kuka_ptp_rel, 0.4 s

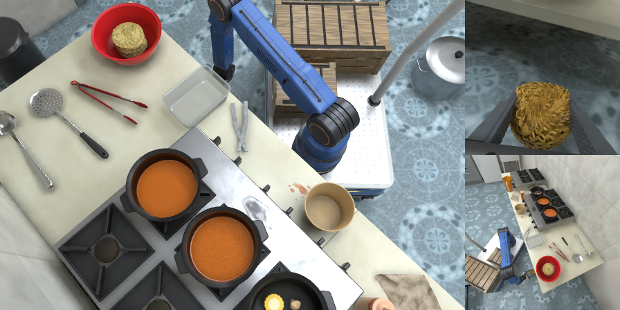R joints 137 71 109 74 59 -1, 31 -600 108, 73 -44 -52, -51 -86 1, 74. Camera 858 -416 1832, -35 -1 -94, -2 100 0

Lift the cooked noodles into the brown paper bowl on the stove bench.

PTP_REL {A1 0.59, A2 -0.45, A3 -0.44, A4 -1.77, A5 -0.08, A6 1.07}
GRIP(71.3)
